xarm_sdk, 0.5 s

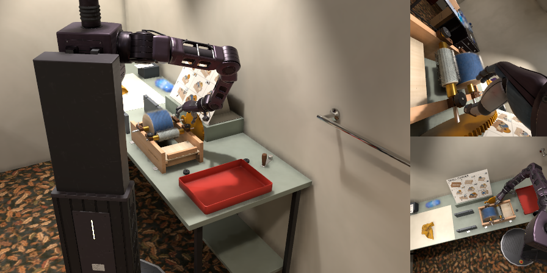R 407 -262 160, 40 26 -88, 15 93 34, 58, tips 13 6 104, 19 75 105, 5 78 106, -8 33 56, -18 33 50. Base. Camera -1276 -477 963, 88 7 -47, 8 -100 1
arm.set_servo_cartesian([407.4, -261.6, 160.0, 158.7, 19.5, 163.4])
arm.set_gripper_position(614)
arm.move_thumb(13.0, 5.8, 104.3)
arm.move_index(19.4, 75.3, 105.4)
arm.move_middle(4.9, 77.8, 105.6)
arm.move_ring(-8.5, 33.3, 55.7)
arm.move_little(-17.9, 32.9, 50.2)
base.move(0.0, 0.0, 0.0)

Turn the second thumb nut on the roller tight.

arm.set_servo_cartesian([403.9, -268.3, 142.6, 178.1, 20.2, 190.7])
arm.set_gripper_position(409)
arm.move_thumb(12.9, 17.5, 103.9)
arm.move_index(20.1, 65.9, 105.1)
arm.move_middle(4.9, 65.8, 105.2)
arm.move_ring(-8.5, 33.8, 54.7)
arm.move_little(-17.2, 33.0, 49.8)
base.move(-0.1, 0.1, 0.0)
